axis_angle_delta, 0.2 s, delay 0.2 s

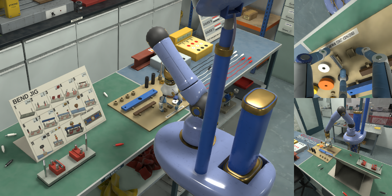R 386 -216 31, 0 -1 -100, 88 47 0, 75, tips 0 -45 147, 39 22 147, -39 23 147. Base. Camera -541 1114 1218, 51 -64 -58, -75 -66 5

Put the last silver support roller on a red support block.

position: 0.0 0.0 0.0; gripper: 6.0; thumb: 0.0 1.1 0.0; index: 0.1 -0.1 0.0; middle: 1.0 -0.6 0.0
base: 0.0 0.0 0.0
